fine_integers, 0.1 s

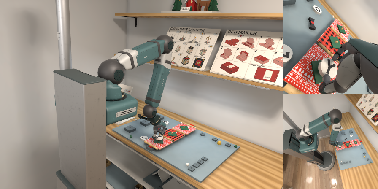R 426 -2 945, 1 -1 -100, 100 -3 1, 27, tips 16 18 107, 16 75 107, 6 45 63. Base. Camera -484 -718 1582, 68 66 -30, 71 -70 5
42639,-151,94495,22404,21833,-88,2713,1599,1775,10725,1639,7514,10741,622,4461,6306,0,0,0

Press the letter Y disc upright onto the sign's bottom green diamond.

42645,-130,94387,22536,21770,20,1173,1569,2312,10603,1734,6832,10526,623,4463,6296,-1,0,0
